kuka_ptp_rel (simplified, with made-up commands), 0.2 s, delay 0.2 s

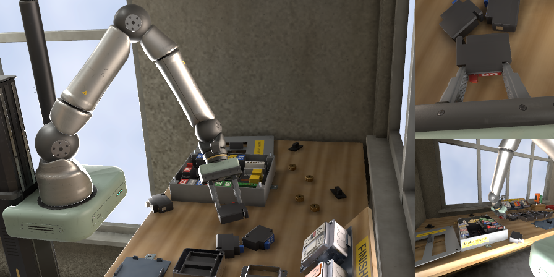R joints -40 35 -16 123 -61 35 -34, 492 66 55, 34 -53 -77, -89 -45 -8, 49. Torso joints 549. Camera 779 -1079 703, -26 90 -36, 97 25 -7

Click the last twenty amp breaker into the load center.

PTP_REL {A1 -7.23, A2 -6.11, A3 -1.67, A4 2.36, A5 0.47, A6 -0.02, A7 21.53}
GRIP(39.2)
